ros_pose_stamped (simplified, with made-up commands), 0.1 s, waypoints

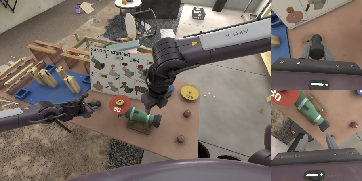R 370 -131 249, 0 -1 -100, 37 -93 1, 52. L 529 183 88, 55 -29 -78, -71 -66 -25, 33. Base. Camera 129 -11 722, 59 -10 -80, -16 -99 0
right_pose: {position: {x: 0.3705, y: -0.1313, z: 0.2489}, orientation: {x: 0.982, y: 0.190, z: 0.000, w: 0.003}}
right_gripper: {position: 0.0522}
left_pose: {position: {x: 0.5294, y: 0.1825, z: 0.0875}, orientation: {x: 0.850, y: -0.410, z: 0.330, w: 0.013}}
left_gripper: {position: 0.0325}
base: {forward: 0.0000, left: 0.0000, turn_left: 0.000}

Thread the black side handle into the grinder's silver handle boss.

right_pose: {position: {x: 0.3713, y: -0.1311, z: 0.2490}, orientation: {x: 0.981, y: 0.192, z: 0.001, w: 0.002}}
left_pose: {position: {x: 0.4707, y: 0.1531, z: 0.0931}, orientation: {x: 0.795, y: -0.383, z: 0.469, w: 0.018}}
left_gripper: {position: 0.0000}
base: {forward: 0.0002, left: -0.0004, turn_left: 0.000}
